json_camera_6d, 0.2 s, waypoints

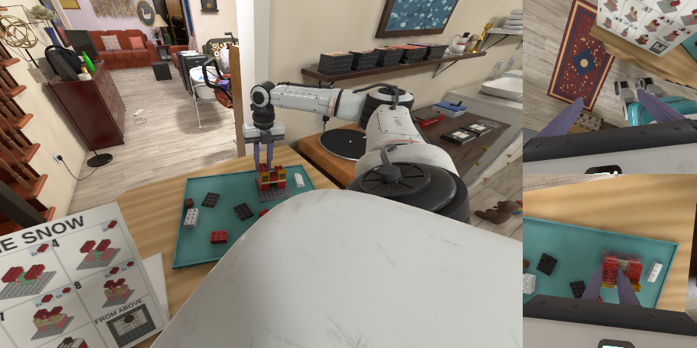R 6 -26 704, 0 77 64, 98 -13 16, 30. L -301 252 -63, 0 76 65, 50 -56 66, 128. Base. Head -60 40. Camera 534, 0 -76 -65
{"right": {"position": [0.006, -0.026, 0.704], "rotation": [-0.206, -0.627, 0.751, 0.979, -0.129, 0.161], "gripper": 0.030}, "left": {"position": [-0.301, 0.252, -0.063], "rotation": [-0.868, -0.320, 0.380, 0.497, -0.560, 0.663], "gripper": 0.128}, "base": [0.000, 0.000, 0.000], "head": [-1.051, 0.701]}

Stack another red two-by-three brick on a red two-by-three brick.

{"right": {"position": [0.006, -0.019, 0.710], "rotation": [-0.207, -0.626, 0.752, 0.978, -0.130, 0.161], "gripper": 0.020}, "left": {"position": [-0.301, 0.252, -0.063], "rotation": [-0.868, -0.320, 0.380, 0.497, -0.560, 0.663], "gripper": 0.128}, "base": [0.000, 0.000, 0.000], "head": [-1.049, 0.701]}
